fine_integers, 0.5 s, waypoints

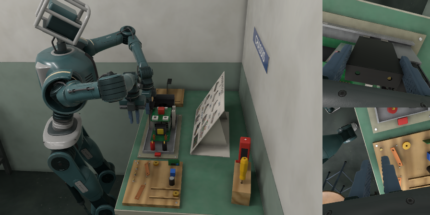R 312 -162 210, 1 0 -100, 97 -24 1, 18. L 397 109 107, 2 -1 -100, 24 97 0, 75. Base. Camera 308 -1383 995, 9 85 -51, 99 -13 -4
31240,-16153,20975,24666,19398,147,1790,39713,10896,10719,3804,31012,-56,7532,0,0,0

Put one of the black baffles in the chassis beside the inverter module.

31234,-16146,20981,24664,19401,139,1790,39709,10838,9522,3778,30988,-65,6537,2,2,0
